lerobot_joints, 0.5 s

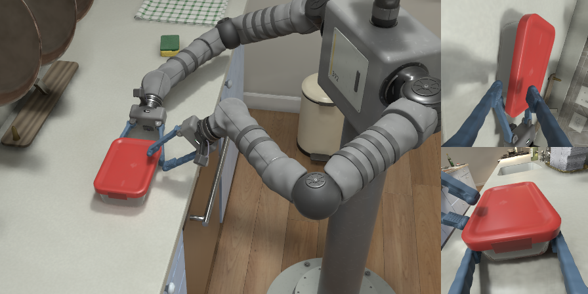R joints 48 47 -58 89 -73 37 -68, 655 -120 23, 46 82 -34, 87 -49 0, 121. L joints 82 27 -91 111 -164 73 -43, 607 -42 76, 67 -38 -64, 55 -32 77, 44. Camera 863 1173 1171, -25 -72 -65, -94 33 -1
{"right_j1.pos": 47.7, "right_j2.pos": 46.6, "right_j3.pos": -57.8, "right_j4.pos": 88.7, "right_j5.pos": -73.3, "right_j6.pos": 36.5, "right_j7.pos": -67.9, "right_grip.pos": 98, "left_j1.pos": 82.0, "left_j2.pos": 27.0, "left_j3.pos": -91.5, "left_j4.pos": 111.0, "left_j5.pos": -164.1, "left_j6.pos": 73.2, "left_j7.pos": -43.3, "left_grip.pos": 36}

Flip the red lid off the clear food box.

{"right_j1.pos": 47.2, "right_j2.pos": 46.5, "right_j3.pos": -58.0, "right_j4.pos": 88.7, "right_j5.pos": -74.0, "right_j6.pos": 35.5, "right_j7.pos": -68.5, "right_grip.pos": 81, "left_j1.pos": 80.6, "left_j2.pos": 25.6, "left_j3.pos": -91.6, "left_j4.pos": 107.5, "left_j5.pos": -164.2, "left_j6.pos": 70.9, "left_j7.pos": -43.6, "left_grip.pos": 36}
